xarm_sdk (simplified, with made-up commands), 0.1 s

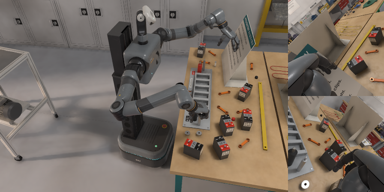R 509 -363 213, 0 1 -100, 74 67 1, 44, tips 17 4 124, 27 85 125, 6 44 75, -13 40 66. L 563 239 309, 0 0 -100, -96 28 0, 96, tips 17 13 122, 29 -106 123, 6 -107 125, -18 -107 121. Base. Camera 624 -1269 1229, -31 66 -68, 93 37 -7
right.set_servo_cartesian([508.9, -362.6, 213.0, 179.7, -0.2, 131.8])
right.set_gripper_position(386)
right.move_thumb(17.1, 4.3, 123.6)
right.move_index(27.0, 84.5, 125.2)
right.move_middle(5.6, 44.2, 75.2)
right.move_ring(-13.1, 40.2, 66.4)
left.set_servo_cartesian([562.5, 239.2, 308.6, -180.0, -0.3, -106.2])
left.set_gripper_position(850)
left.move_thumb(16.9, 12.7, 122.0)
left.move_index(29.1, -106.0, 123.5)
left.move_middle(5.6, -106.9, 124.6)
left.move_ring(-18.0, -107.0, 121.0)
base.move(0.0, 0.0, 0.0)

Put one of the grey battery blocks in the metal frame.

right.set_servo_cartesian([514.5, -406.7, 169.8, 180.2, 0.3, 147.3])
right.set_gripper_position(283)
right.move_thumb(17.1, 15.3, 123.6)
right.move_index(26.0, 72.5, 124.2)
right.move_middle(5.6, 44.2, 73.2)
right.move_ring(-13.0, 40.2, 66.3)
left.set_servo_cartesian([559.1, 252.7, 299.4, -180.4, -0.1, -109.7])
